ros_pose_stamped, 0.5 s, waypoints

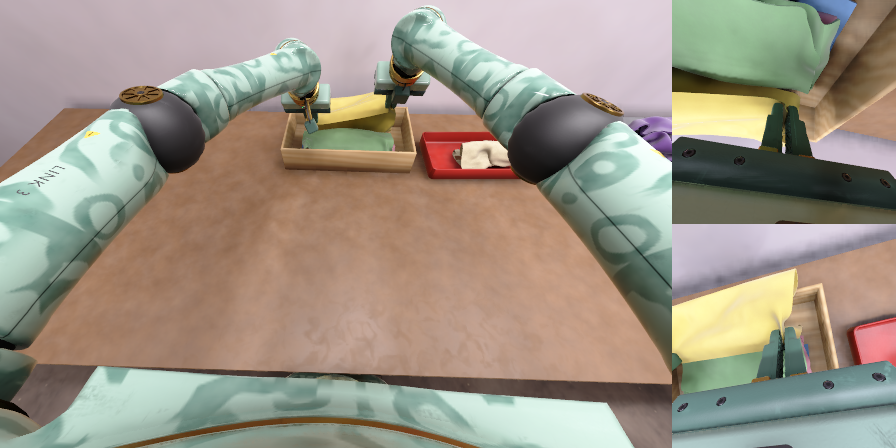R 773 -101 125, 52 3 -85, 3 -100 -2, 5. L 769 105 76, 52 -2 -86, -1 100 -2, 6. Base. Camera 170 4 479, 54 3 -84, 6 -100 0
right_pose: {position: {x: 0.7729, y: -0.1008, z: 0.1248}, orientation: {x: -0.963, y: -0.013, z: -0.270, w: 0.012}}
right_gripper: {position: 0.0047}
left_pose: {position: {x: 0.7693, y: 0.1048, z: 0.0756}, orientation: {x: -0.009, y: 0.963, z: -0.011, w: 0.268}}
left_gripper: {position: 0.0056}
base: {forward: 0.0000, left: 0.0000, turn_left: 0.000}

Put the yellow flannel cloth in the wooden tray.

right_pose: {position: {x: 0.7412, y: -0.1022, z: 0.0974}, orientation: {x: -0.978, y: -0.009, z: -0.206, w: 0.009}}
right_gripper: {position: 0.0042}
left_pose: {position: {x: 0.7370, y: 0.1067, z: 0.0588}, orientation: {x: -0.012, y: 0.979, z: -0.007, w: 0.202}}
left_gripper: {position: 0.0043}
base: {forward: 0.0000, left: -0.0001, turn_left: 0.000}
